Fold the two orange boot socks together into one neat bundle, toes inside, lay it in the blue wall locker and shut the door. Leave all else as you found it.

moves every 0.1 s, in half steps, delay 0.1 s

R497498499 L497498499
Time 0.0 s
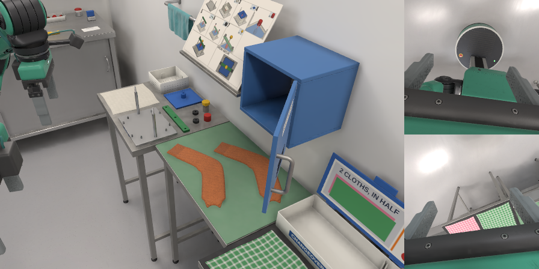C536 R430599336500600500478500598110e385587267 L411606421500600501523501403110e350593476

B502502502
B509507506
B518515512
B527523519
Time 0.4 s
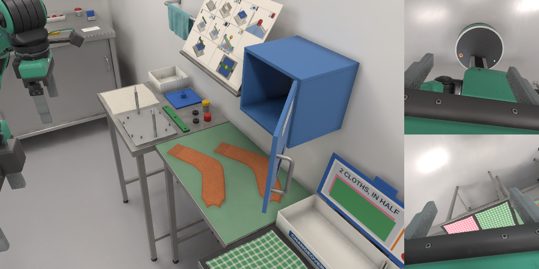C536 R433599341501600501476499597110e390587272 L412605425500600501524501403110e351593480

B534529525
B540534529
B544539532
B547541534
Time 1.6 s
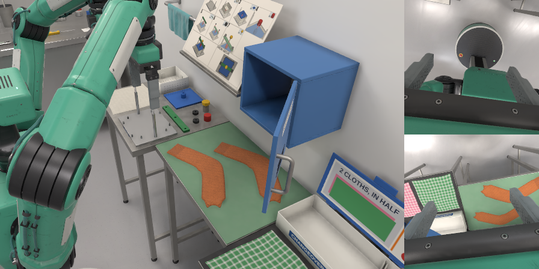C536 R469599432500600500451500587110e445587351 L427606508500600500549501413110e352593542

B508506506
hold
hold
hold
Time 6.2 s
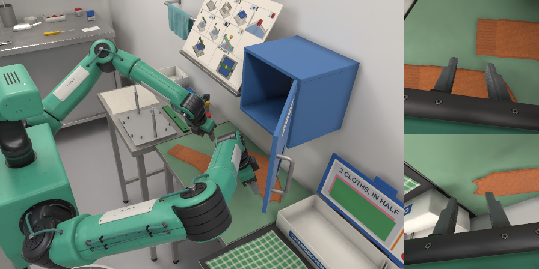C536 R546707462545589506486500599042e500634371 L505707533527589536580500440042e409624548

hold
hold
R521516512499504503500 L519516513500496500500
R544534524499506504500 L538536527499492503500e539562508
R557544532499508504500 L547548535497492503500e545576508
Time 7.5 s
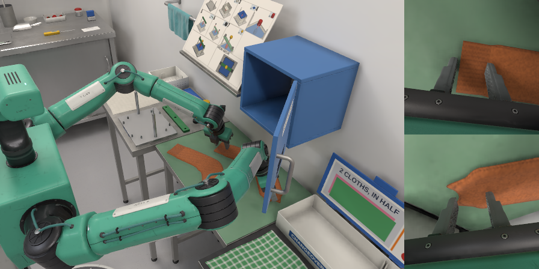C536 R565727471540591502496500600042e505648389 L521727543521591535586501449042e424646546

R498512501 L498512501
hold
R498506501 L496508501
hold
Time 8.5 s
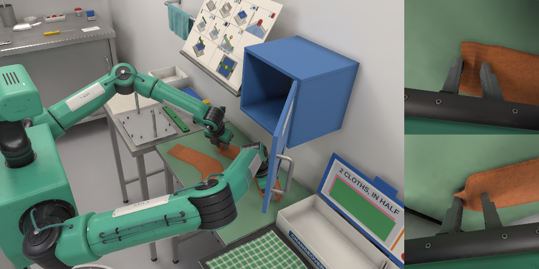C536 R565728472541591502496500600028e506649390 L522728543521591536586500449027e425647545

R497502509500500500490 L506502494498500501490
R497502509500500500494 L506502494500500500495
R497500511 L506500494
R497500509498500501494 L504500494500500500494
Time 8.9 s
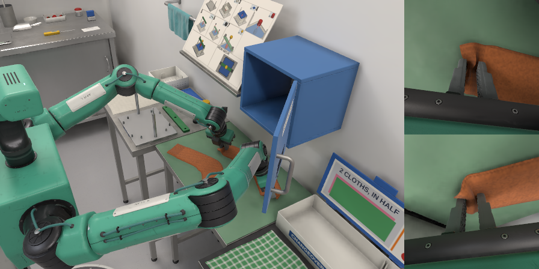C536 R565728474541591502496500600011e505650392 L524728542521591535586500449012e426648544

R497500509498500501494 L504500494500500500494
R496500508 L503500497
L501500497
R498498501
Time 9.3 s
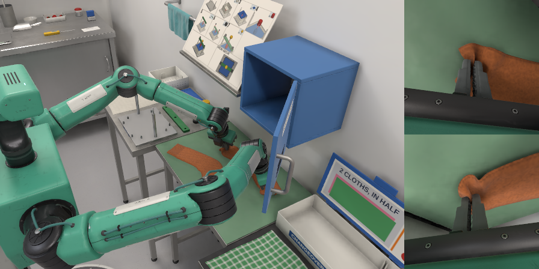C536 R565728476541591501496500600004e505650394 L525728541521591535586500449005e427648543

L497498499
L498496501
R496496499
R494494500 L494494500
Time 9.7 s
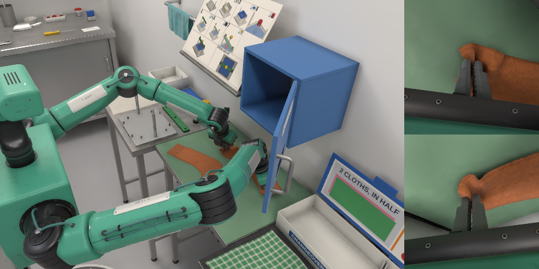C536 R565727476541591501496500600003e505650394 L525727541521591535586500449005e427648543

R478480497 L477478499
R458462495e492470488 L460462499
R444450495e489462487 L449454500500502500500
R437450500500502500500e489464491 L443452506
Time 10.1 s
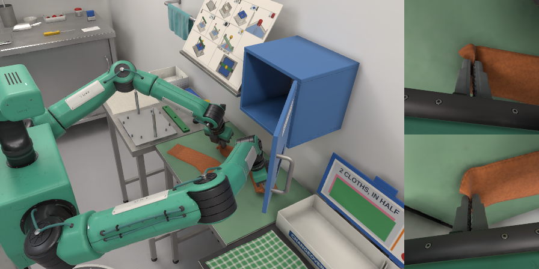C536 R557721476541591502496500600003e504643390 L518721541521591535586500448005e421641547

R430454510500504500500 L439452518498502501500
R423454517500504500500 L433454526498504501500
R420454518500506500500 L429456528500504500500
R423456515500506500500 L430456525500504500500e439466533
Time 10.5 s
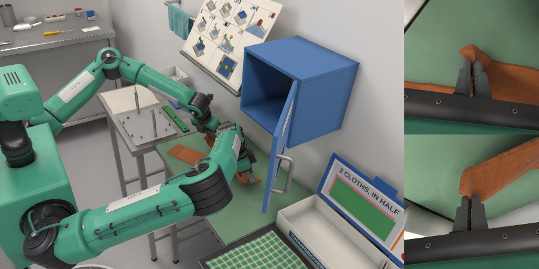C536 R541711479541591501499500600003e500635390 L504711546523591535584500446005e407632556

R434466505498504501500 L439464514
R450474495 L452474501501502502500
R472486497 L474486498
R491496497
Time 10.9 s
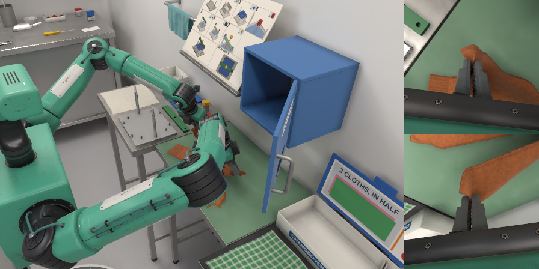C536 R530705479541591500501500600003e498630390 L494705547523591534583500445005e398627560

hold
hold
hold
hold
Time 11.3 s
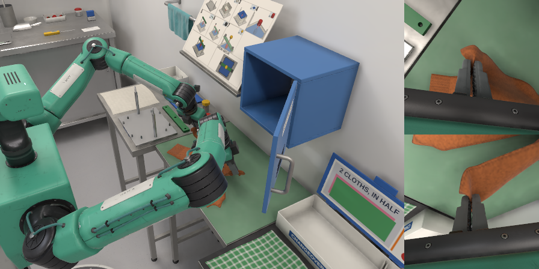C536 R530706479541591499501500600003e498630390 L494706548522591534583500445005e398627560

L497498497
hold
hold
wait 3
R482524489 L484522490
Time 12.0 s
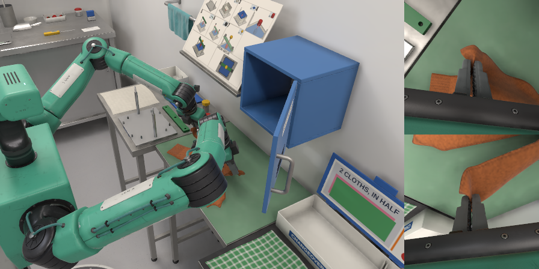C536 R530705479541591499501500600003e498630390 L494705547522591534583500445005e398627560

R466548480500502500500e505510496 L467548483
R451554474e504508492 L450554476e490530527
R442544471e503504491 L442546471e483530531
R437538468e503504489 L437538468498500501500
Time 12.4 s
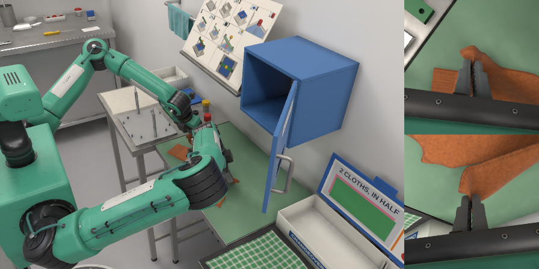C536 R522715475541591499502500600003e499631388 L486715543523591534583500445005e395631564

R442530471e501502491 L443530468
R454520475e502502493 L454520475
R465512478501500502523e502500493 L463512483500500500521
R480504479 L471504495
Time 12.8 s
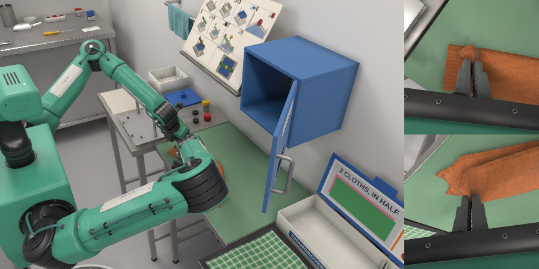C536 R512721470541591499501500600003e498631386 L476721538523591534583500445005e393631566

R491500480500500500538 L478500505500500500540
R496498487 L489498506500500500528
R499498496 L496498501
hold
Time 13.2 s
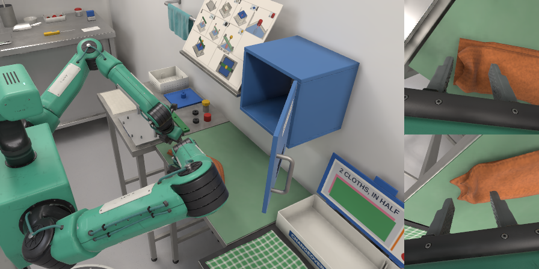C536 R509721466541591500501500600054e498630383 L471721538523591534583500444054e390631568

R499496498 L496496499
R498484492501500502500 L483478499498500501500
R496472487499500504500 L468460498497502503500
R494472489501500508500 L453452490495504504500
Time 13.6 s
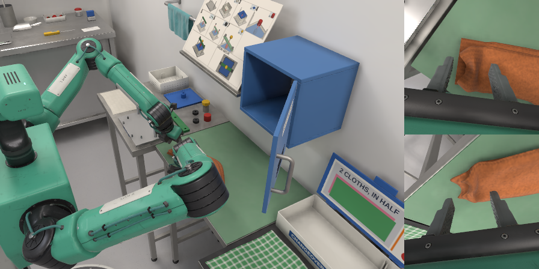C536 R510720465539592500501500600054e498629381 L469719538522592533583500444054e386629569

R495480497500500513497 L439454480493504504496
R495488504499500517500 L428456473492506507500
R494490508500500519500 L423458471490508509496e439486512
R492490507500500519500 L420458467489508510500e438488510
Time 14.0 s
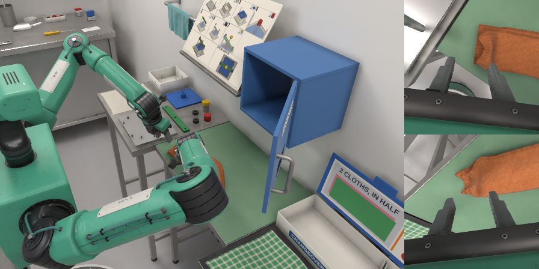C536 R509716465529596499501500600051e499631378 L455709534520594527581500441048e372626572

R492490507500500519500 L419456464488506508500e436492510
R492490509502500518500 L419456464488506508500e436496510
R494492508502500518500 L424460468489508510500e442500511
R497494503500500513500 L451474480e468500504
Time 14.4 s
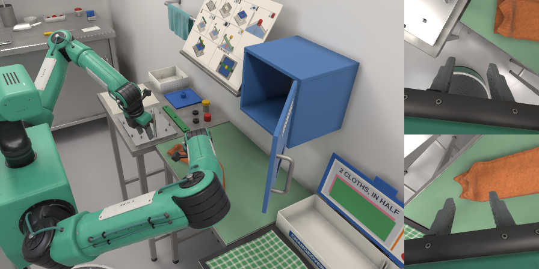C536 R507714467516599500501500600051e500633377 L438700527516597518577499436048e358625574

L482490491497502503497
hold
hold
R497498499
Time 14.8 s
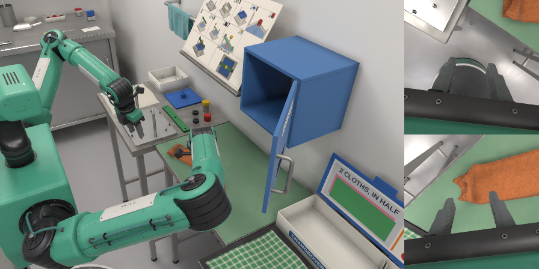C536 R507714467512599500501500600051e500634377 L434698526514598516576500435045e356625574

hold
hold
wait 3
R499500498 L499500498
hold
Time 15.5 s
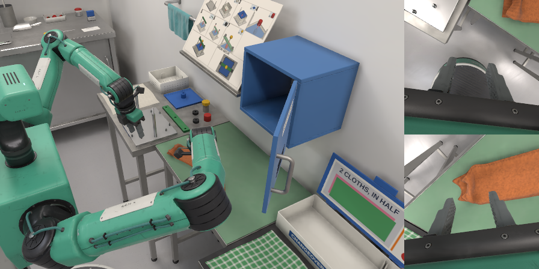C536 R507714467512599500501500600051e500634378 L434698525514598516576500435045e356625574

hold
hold
R503514497506500506500
R509532497513500513500
R513538496516500516500
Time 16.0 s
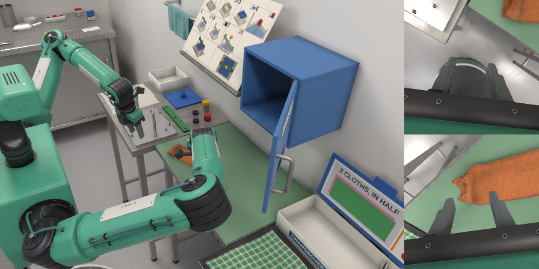C536 R508716467509600503501497600051e502638375 L434698526514598516576500435045e356625574

R511536496513498515500e513538477
R506538498509498508500e510528491
R502538499503500503500
R497530499
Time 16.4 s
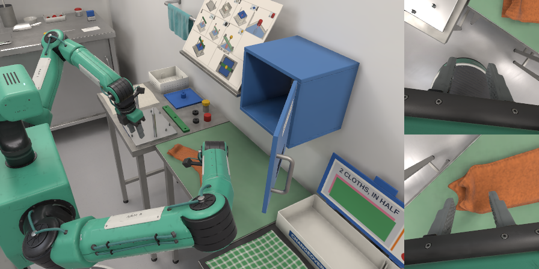C536 R510725467500599511501489599051e504645372 L434698525514598516576500435045e356625574

R498518501500500500491
R497508505
R499504511500500500490
R500502513500500500490
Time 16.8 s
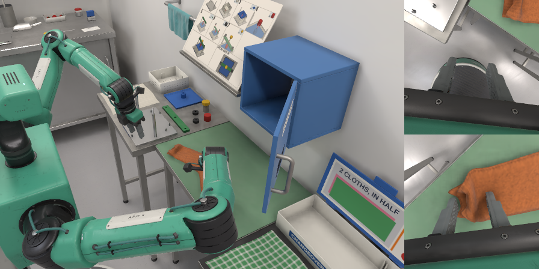C536 R510728467500599511501489599042e505646373 L434698525514598516576500435045e356625574

R498502513500500500490
R498502513502500499490
R497500511501500497490
R497500511499500498490
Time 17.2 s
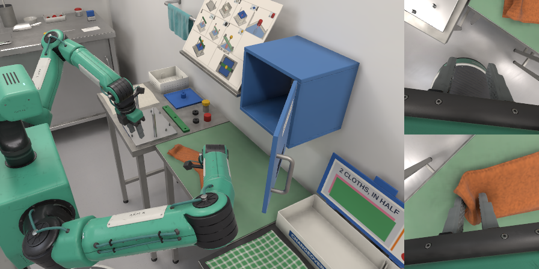C536 R510728471500599511501489599016e505646376 L434698525514598516576500435045e356625574

R500500513498500501492
R499500511500500500494
R500502506
R499500503
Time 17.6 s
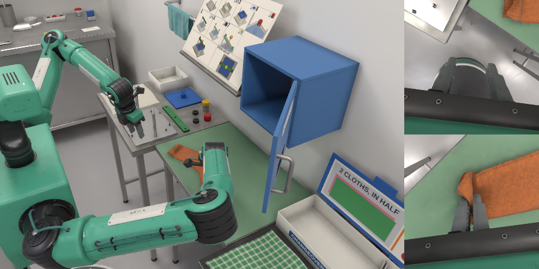C536 R510728473500599511501489599005e505646378 L434698526514598516576500435045e356625574

hold
R498500501500500500490
R497498499
hold
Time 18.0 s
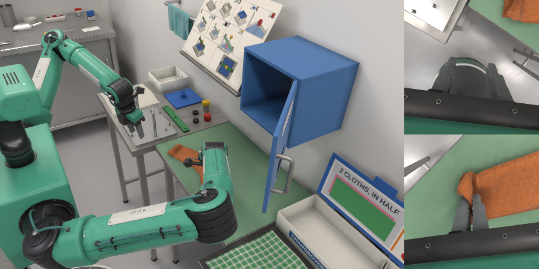C536 R510728474501599511501489599005e505646379 L434698525514598516576500435045e356625574

R499496498498500501500
R498484501494496502500
R497470505492492501500
R495454518487488498500e489472544
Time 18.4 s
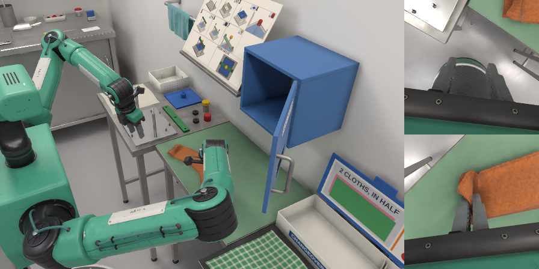C536 R510725474499600507498493600005e505645380 L434698525514598516576500435045e356625574

R492444528482486497500
R492462521487490500500
R497486505
R501498496
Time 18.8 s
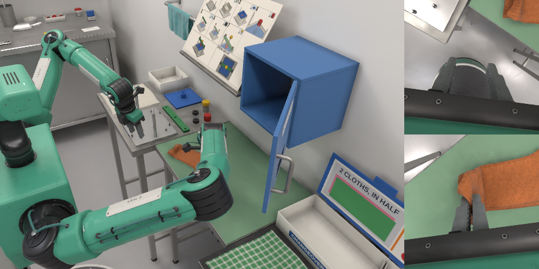C536 R509718478500600499491501600005e502640388 L434698526514598516576500435045e356625574

hold
hold
R494480527492492496500
R488464554484484497500
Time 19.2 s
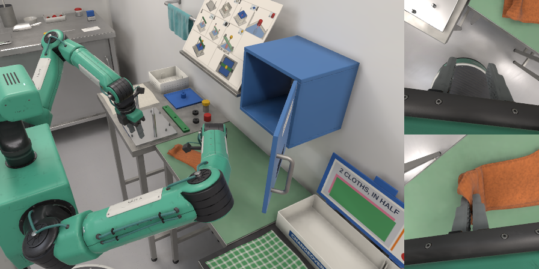C536 R509717478500600498491502600005e502640388 L434698525514598516576500435045e356625574

R484466573480482496500
R483480577480482496500
R483496577481482494500e463506619
R483510577481482494500
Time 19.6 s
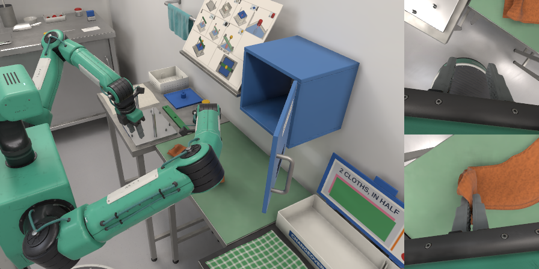C536 R506712497504598482477518595005e496639415 L434698526514598516576500435045e356625574

R484526573481484494500
R487536563483484493500
R492536545487486494500
R494530527490490495518
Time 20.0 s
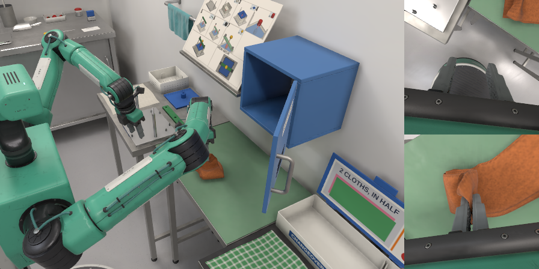C536 R503719511511595470467532589004e487646436 L434698526514598516576500435045e356625574

R493518517495494497500
R492510515499498498527
R495504510
L499498498
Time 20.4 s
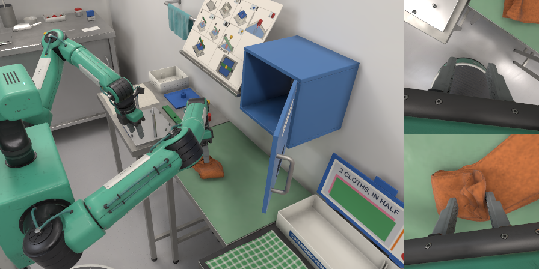C536 R502722515513594468465535587042e484649442 L434698526514598516576500435045e356625574

hold
R499492496
R495472497503502503500 L501498497
R489450497504506505509 L504500499
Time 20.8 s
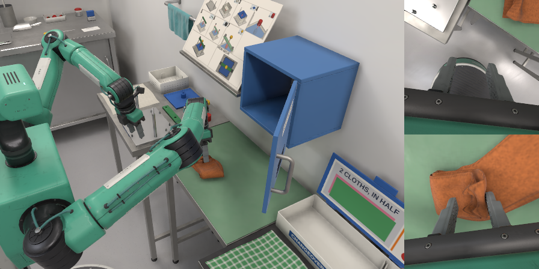C536 R502720515512594469466533588042e484648441 L434698526514598516576500435045e356625574

R487452475504514507500 L511500501
R487466447508520512510e529468442 L516502503
R491476423511526515500e545470414 L522502503
R492480410512528517509 L523502505
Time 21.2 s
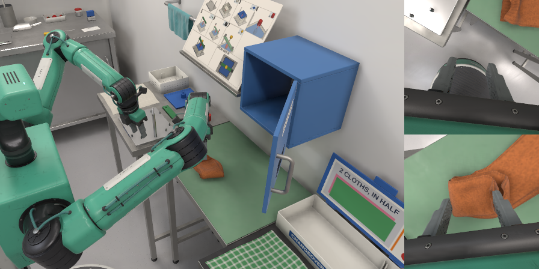C536 R499712506501596473476526594062e490641428 L438699527514598515576500435045e359625574

R490484406513530519500 L523504505
R490486406513530519509 L523504507
R489488409512530517500 L525506506500498500500
R488490411510530518508 L530510509
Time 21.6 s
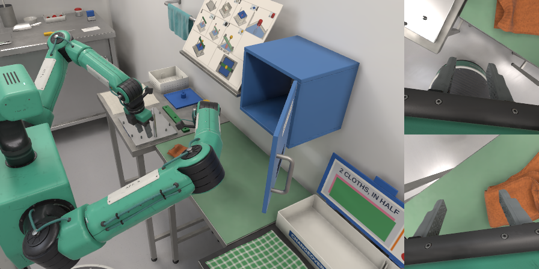C536 R497709486484598485495515599080e500639403 L443700529513598515577500436045e363626574

R490496417511530520500e521508390 L537516511498496501500e536504494
R490502425513530519508 L544520513497494503500
R490504430513530519500 L547524516497494503500
R490506432513530519507 L552530517497492503500
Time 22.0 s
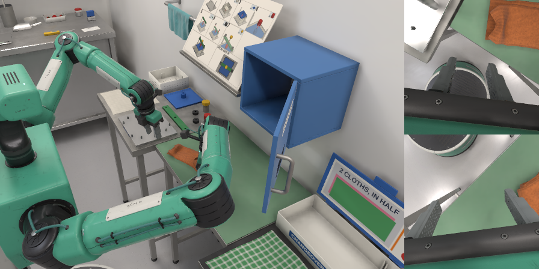C536 R495709470469595499516506599096e503641378 L453705532511598514579500438045e371627573

R491506434512528517500 L552530517496492501500
R490506436512528517507 L552530517496494501500e550518492
R490506436510530518500 L552528517497494503500e551516489
R491506440510528518500 L549526515497492503500e547520491
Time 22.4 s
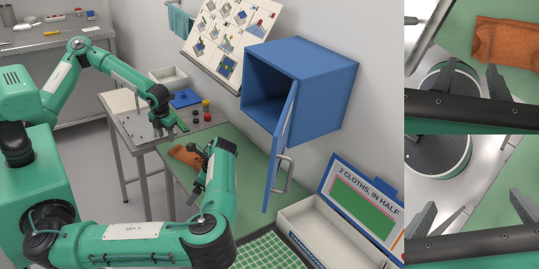C536 R493711456458590516538501593110e502648355 L465712536507599511582500443045e382631571

R493502465508516510500 L528516510e528514495
R496498489 L508504504
L497498503499500498500
hold
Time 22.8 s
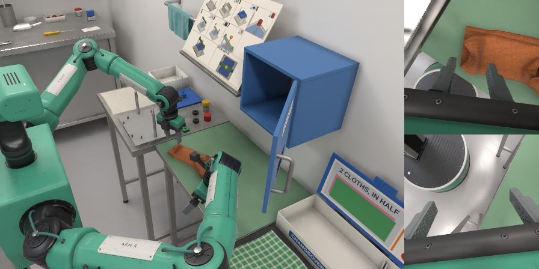C536 R493711451456587522544499590110e501651348 L469714537506599510583500445045e385633571

hold
hold
R498498501504512505500 L501516502491500499500
R497498505508522510500 L504532505482500497500
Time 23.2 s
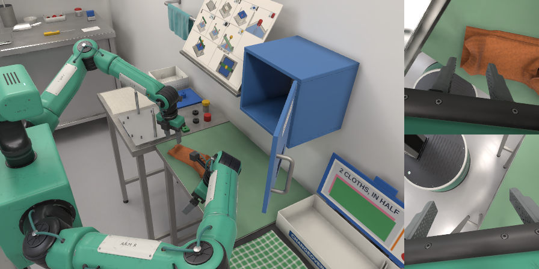C536 R493711451455586525547499588110e500651347 L469715537507599508583498445045e385634572

R498496507510526511500e493512473 L506540506480500496500
R497496505510528511500 L506538504482502495500
R497496503509526510500 L503538501489502497500
R499496503509524510500 L500536500496500499500
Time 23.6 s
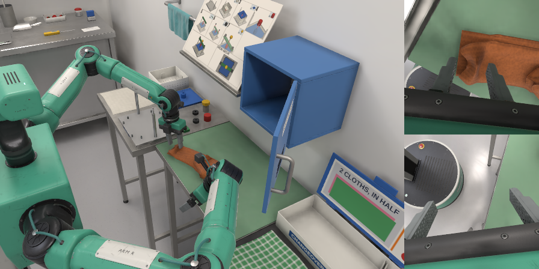C536 R493711452455580540564498577110e498654340 L471724538509599495583490445045e384643576

R499496504509522508500 L498530501
R499498504507518508500 L497520499500500500492
R499496503506516506500 L501508497
R499496503506516506500 L506506494500500500484
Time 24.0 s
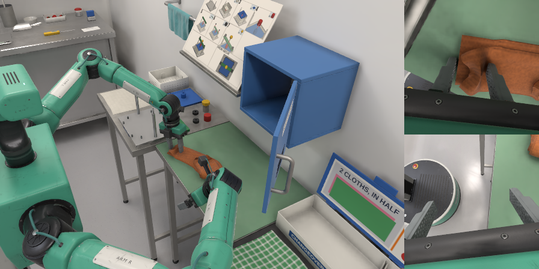C536 R493710453456575549573498568110e497656336 L471728538509599495583490445038e384645577

R501498502506516506500 L510504492
R501498502506514506500 L511504490499500498490
R501498502506514504500 L511502490
R499496503504514505500e494500489 L508502493500500500490
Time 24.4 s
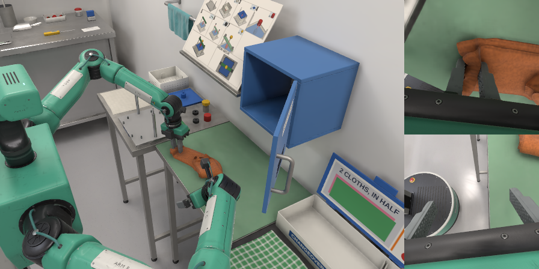C536 R493710454460570559582498558110e495659331 L473728536509599494583489445020e387645575

R499496503504514507500 L508502493500500500490
R499496503506514506500 L506504494500500500495
L506504494500500500495
L505502496500500500495
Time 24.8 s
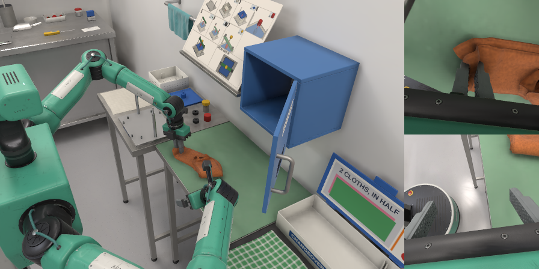C536 R493709454463567564587500550110e494659329 L475728535509599494583489445006e389645575

Le510496492
L499502498
R498498501
L497500499
